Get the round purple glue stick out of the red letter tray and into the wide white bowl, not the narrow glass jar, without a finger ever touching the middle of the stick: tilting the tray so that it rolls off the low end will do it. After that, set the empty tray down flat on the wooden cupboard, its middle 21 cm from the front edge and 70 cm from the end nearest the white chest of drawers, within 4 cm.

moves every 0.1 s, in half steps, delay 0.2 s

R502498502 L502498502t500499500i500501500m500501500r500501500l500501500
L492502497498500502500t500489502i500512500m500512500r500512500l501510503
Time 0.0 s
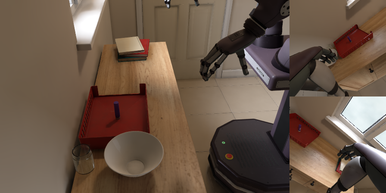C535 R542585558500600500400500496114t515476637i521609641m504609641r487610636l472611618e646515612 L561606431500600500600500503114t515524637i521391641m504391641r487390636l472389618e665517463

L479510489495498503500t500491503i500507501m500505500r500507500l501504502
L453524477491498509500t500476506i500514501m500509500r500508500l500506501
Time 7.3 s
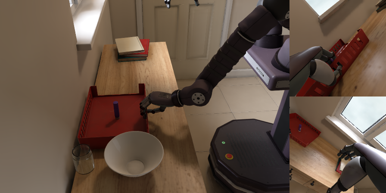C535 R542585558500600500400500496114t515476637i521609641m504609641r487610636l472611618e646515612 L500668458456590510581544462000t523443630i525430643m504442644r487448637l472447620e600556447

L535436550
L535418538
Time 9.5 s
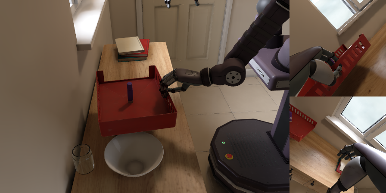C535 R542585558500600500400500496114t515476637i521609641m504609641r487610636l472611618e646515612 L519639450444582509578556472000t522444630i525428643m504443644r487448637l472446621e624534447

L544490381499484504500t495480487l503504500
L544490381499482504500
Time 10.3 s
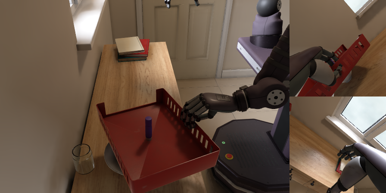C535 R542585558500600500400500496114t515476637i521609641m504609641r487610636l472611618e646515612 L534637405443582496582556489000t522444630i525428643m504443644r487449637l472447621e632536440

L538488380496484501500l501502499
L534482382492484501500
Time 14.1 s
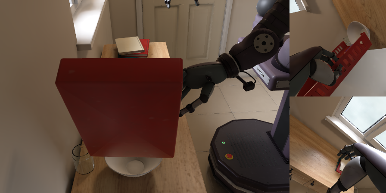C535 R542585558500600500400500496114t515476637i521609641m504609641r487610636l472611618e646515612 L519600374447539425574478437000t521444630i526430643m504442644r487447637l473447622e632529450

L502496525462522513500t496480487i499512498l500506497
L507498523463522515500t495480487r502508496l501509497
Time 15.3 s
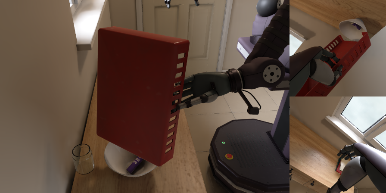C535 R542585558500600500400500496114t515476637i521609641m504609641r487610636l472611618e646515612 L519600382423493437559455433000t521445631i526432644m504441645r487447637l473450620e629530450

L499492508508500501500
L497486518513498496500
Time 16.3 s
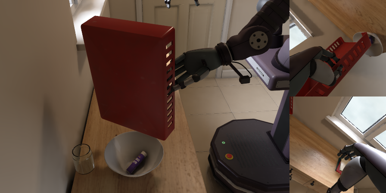C535 R542585558500600500400500496114t515476637i521609641m504609641r487610636l472611618e646515612 L517596397428521434557464426000t521445631i526432644m504442644r487447637l473449620e639523456

L501500587541494486500
L503506587542492488500
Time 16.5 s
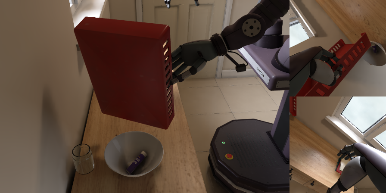C535 R542585558500600500400500496114t515476637i521609641m504609641r487610636l472611618e646515612 L516596407432537437556471423000t521445631i526431644m504442644r487447637l473449621e641522457

L503510587542492490500
L505512588544492492500t499480487l499498500
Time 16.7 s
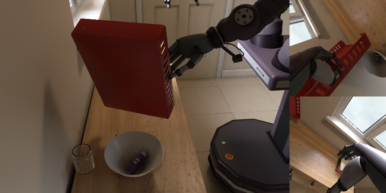C535 R542585558500600500400500496114t515476637i521609641m504609641r487610636l472611618e646515612 L516597415436548440557477421000t521445631i526431644m504443644r487448637l473449621e643521457

L505518588544490492500t498480487l499496500
L507522588544488492500t497480487l499496499
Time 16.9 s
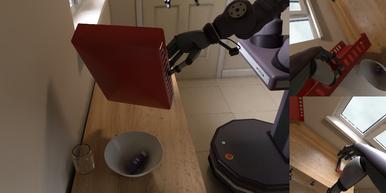C535 R542585558500600500400500496114t515476637i521609641m504609641r487610636l472611618e646515612 L517599423440558445558485420000t521445631i526431644m504443644r487448637l473449621e644521457

L507528590541488494500t496480487r501508496l500500498
L509530592541486496500t495480487r502510495l501506497
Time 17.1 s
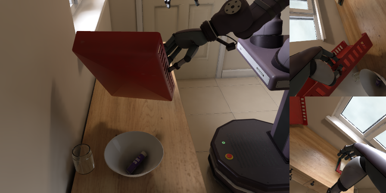C535 R542585558500600500400500496114t515476637i521609641m504609641r487610636l472611618e646515612 L517602431443567452560494420000t522445631i526431644m504442644r487446637l472445621e644521457

L510534595541486496500t494480487l502512497
L510536596539484496500
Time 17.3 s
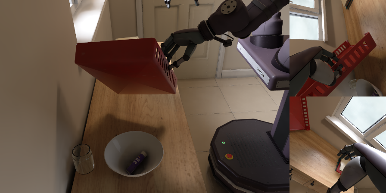C535 R542585558500600500400500496114t515476637i521609641m504609641r487610636l472611618e646515612 L518605439447574459563502423000t522444631i527432644m504442645r487445638l471442621e643521458

L512540599539484498500
L511546603539484498500
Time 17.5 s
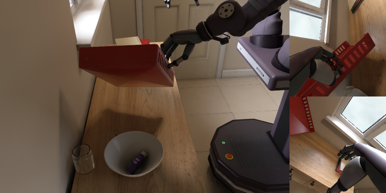C535 R542585558500600500400500496114t515476637i521609641m504609641r487610636l472611618e646515612 L518608446450579464566508425000t522445631i527431644m504442644r487445638l471443620e642521459

L513550605540484500500
L511550605538484500500
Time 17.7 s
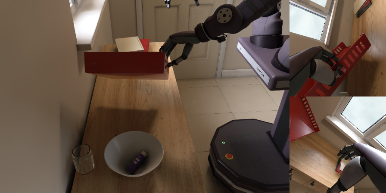C535 R542585558500600500400500496114t515476637i521609641m504609641r487610636l472611618e646515612 L519612455453584472570516430000t522445631i526431644m504443644r488448637l472448620e641521460

L511552605538486502500
L509552606536486501500
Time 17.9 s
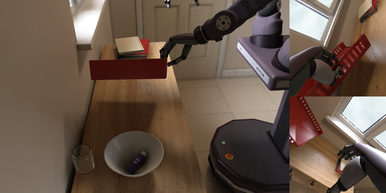C535 R542585558500600500400500496114t515476637i521609641m504609641r487610636l472611618e646515612 L520618468456588483574525438000t522445631i526431644m504443644r488448636l473449620e638521462

L504550608534488503500
L502546611530490504500
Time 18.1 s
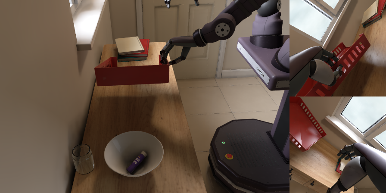C535 R542585558500600500400500496114t515476637i521609641m504609641r487610636l472611618e646515612 L521623478457590491577531445000t522445631i526430644m504443644r488448636l473449620e634521465

L495540613525492506500t499481488l500497501e438516549
L493534616521496505500t498480487l500494502e439518558
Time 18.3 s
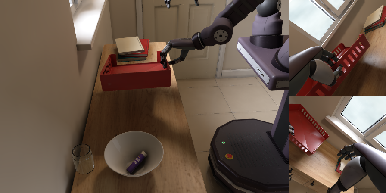C535 R542585558500600500400500496114t515476637i521609641m504609641r487610636l472611618e646515612 L522628488458591500579537452000t522445631i526430644m504443644r488449636l473450620e629522468

L489528618516498504500t496480487l499493503
L484524619509498505500t495480487l499497501
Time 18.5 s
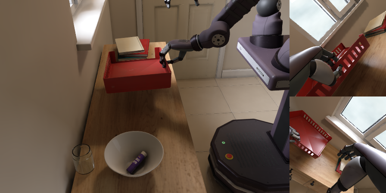C535 R542585558500600500400500496114t515476637i521609641m504609641r487610636l472611618e646515612 L521632496457590505580541456000t522445631i526430644m504443644r488449636l473450620e623523472

L483532617t494480487r501508496l500502499
L484546607501500504500t493480487l501504499
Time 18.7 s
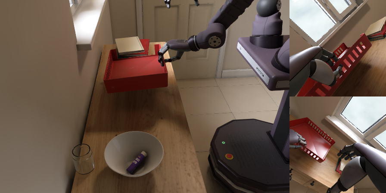C535 R542585558500600500400500496114t515476637i521609641m504609641r487610636l472611618e646515612 L520636510457589511581544461000t522445631i526430644m504443644r488448637l472444622e618525478

L488568579
L495584550499500506500
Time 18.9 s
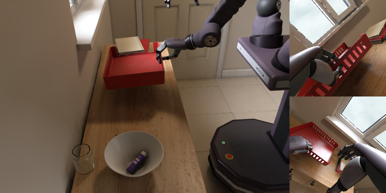C535 R542585558500600500400500496114t515476637i521609641m504609641r487610636l472611618e646515612 L518639521456589512581545462000t522445631i526430644m504443644r488447637l472444622e613527485

L499582522
L501570508t498481488l500502498
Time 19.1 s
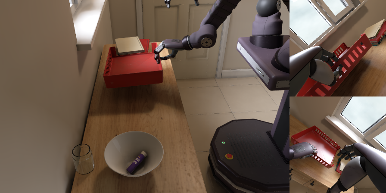C535 R542585558500600500400500496114t515476637i521609641m504609641r487610636l472611618e646515612 L517644529456589513581545462000t521445631i526430644m504443644r488448637l473446622e607531491

L502558502t497481488l499503497
L502554500499500504500l499504497
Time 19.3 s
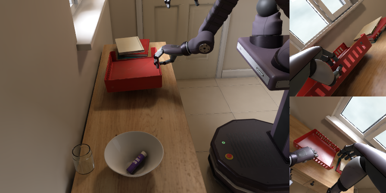C535 R542585558500600500400500496114t515476637i521609641m504609641r487610636l472611618e646515612 L516653532455589512580546462000t521445631i526430644m504443644r488448637l473446622e601536495

L502548500t495480487
L502542500497500506500t494480487l501503500
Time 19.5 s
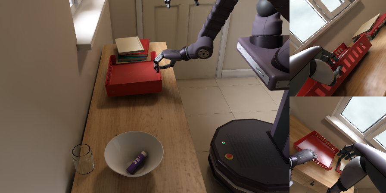C535 R542585558500600500400500496114t515476637i521609641m504609641r487610636l472611618e646515612 L516659532455588512580546462000t522445631i526430644m504443644r488448636l472447620e597540496

L502530500497500506500t493480487r501506497l502501502
L502520500
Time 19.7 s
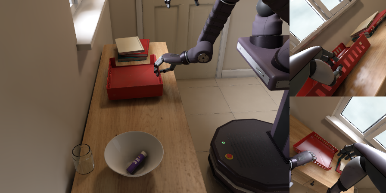C535 R542585558500600500400500496114t515476637i521609641m504609641r487610636l472611618e646515612 L516664532454588512580546462000t522445631i526430644m504443644r488449636l471449619e594543497

hold
L502514498496500501500
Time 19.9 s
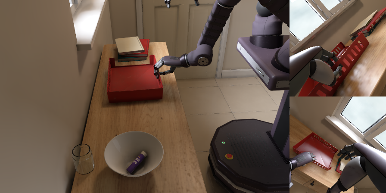C535 R542585558500600500400500496114t515476637i521609641m504609641r487610636l472611618e646515612 L516666533453587512579548462000t522444630i525430644m504443644r488449636l472449620e592546498

L502514498
hold
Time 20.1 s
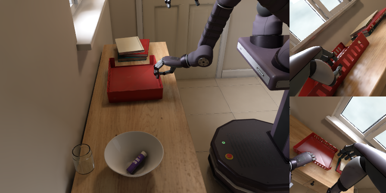C535 R543585558500600500400500496114t515476637i521609641m504609641r487610636l472611618e646515612 L516666533452587512579549462000t522444630i525429644m504443644r488448636l473448621e591546498

hold
Lt494524509i502483501m500487501r501489500l501490500
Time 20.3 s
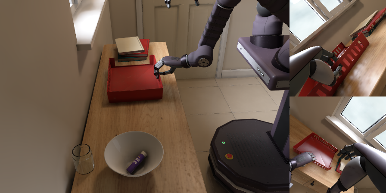C535 R542585558500600500400500496114t515476637i521609641m504609641r487610636l472611618e646515612 L516666533452587512578549462000t522444630i525429644m504443644r488448636l473448621e591546498

Lt490542512i501480501r502488501l502484503
Lt490544512i500479501m501487501r504487501l501483503
L502502500498500498500t497523504i498485498m500487500r501486501l500483501
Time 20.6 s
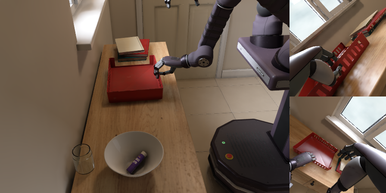C535 R542585558500600500400500496114t515476637i521609641m504609641r487610636l472611618e646515612 L516666533451587512578549462000t521445630i525426644m504441644r488446636l473446621e591547498

Lt502499499i498497497m500488498r499486501l499483500
Lt506488496i499501498m499488498r497486500l499484499
